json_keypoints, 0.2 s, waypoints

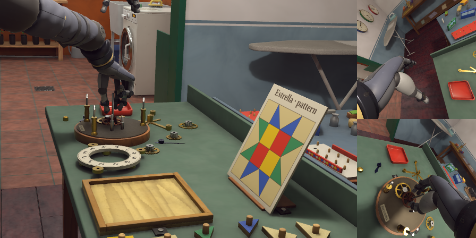R 461 -307 881, -1 0 -100, 93 37 0, 27, tips 15 26 124, 24 68 126, 6 68 125, -10 40 66, -21 39 60. L 630 -25 1109, 0 0 -100, -100 0 0, 96, tips 15 12 123, 21 -106 124, 4 -106 125, -13 -107 122, -28 -104 102. Base. Camera -136 -1465 1230, 55 79 -28, 83 -56 5
{"right": {"points": [461.4, -307.5, 1001.4, 438.9, -316.3, 881.5, 482.6, -298.7, 881.3], "thumb": [14.7, 25.6, 124.4], "index": [23.6, 67.9, 125.7], "middle": [6.4, 67.6, 124.9], "ring": [-10.2, 40.5, 65.8], "little": [-21.1, 39.0, 59.6]}, "left": {"points": [630.5, -24.9, 1229.4, 572.4, -25.0, 1109.5, 688.4, -24.9, 1109.4], "thumb": [15.1, 12.0, 123.1], "index": [21.1, -105.7, 124.2], "middle": [4.0, -106.2, 125.3], "ring": [-12.5, -106.9, 121.5], "little": [-28.1, -104.4, 102.2]}, "base": [0.0, 0.0, 0.000]}

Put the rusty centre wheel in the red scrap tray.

{"right": {"points": [461.2, -308.2, 1000.1, 438.7, -317.1, 880.2, 482.7, -299.3, 880.0], "thumb": [14.9, 25.6, 124.4], "index": [23.6, 67.7, 125.7], "middle": [6.3, 68.5, 124.9], "ring": [-10.3, 40.4, 65.7], "little": [-20.7, 39.1, 59.7]}, "left": {"points": [630.5, -25.0, 1229.3, 572.4, -25.1, 1109.4, 688.4, -24.9, 1109.3]}, "base": [0.1, 0.0, 0.000]}
